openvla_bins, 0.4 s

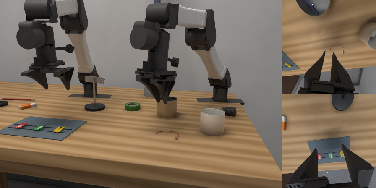R -281 -26 834, 1 95 31, 99 3 -15, 75. L 65 17 756, -8 99 15, 78 15 -61, 23. Camera 281, 0 -97 -23

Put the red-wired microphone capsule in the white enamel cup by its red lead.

128 128 128 128 128 128 255 123 159 109 123 159 134 78
